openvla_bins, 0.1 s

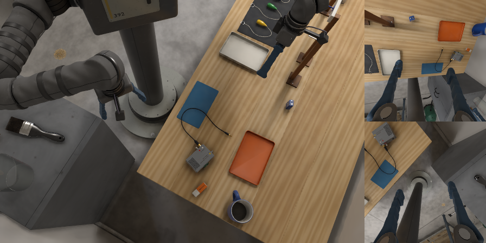R -193 -52 979, 0 30 95, -90 42 -14, 124. L 294 -203 996, -16 47 87, -54 70 -47, 124. Camera 1182, 1 -30 -95

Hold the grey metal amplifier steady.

128 128 128 128 128 128 255 125 132 133 126 120 127 255
